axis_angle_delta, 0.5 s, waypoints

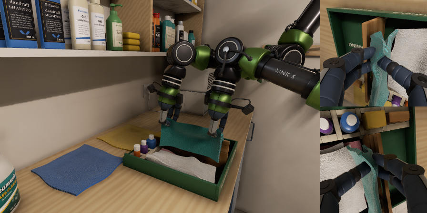R 551 72 154, 13 -43 -89, -13 -90 41, 2, tips 0 -12 143, 12 5 147, -12 10 145. L 388 83 154, 8 -43 -90, 11 90 -42, 0, tips 0 12 144, 12 -4 146, -12 -6 145. Base. Camera 300 656 386, 43 -86 -27, -89 -45 2

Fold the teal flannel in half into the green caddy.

right position: 0.0 0.0 0.0; gripper: 0.0; thumb: 0.0 0.9 -0.4; index: 0.0 -1.1 -0.5; middle: 0.0 -0.4 -0.3
left position: 0.0 0.0 0.0; gripper: 0.0; thumb: 0.0 -1.0 -0.4; index: 0.0 0.9 -0.4; middle: 0.0 0.7 -0.3
base: 0.0 0.0 0.0
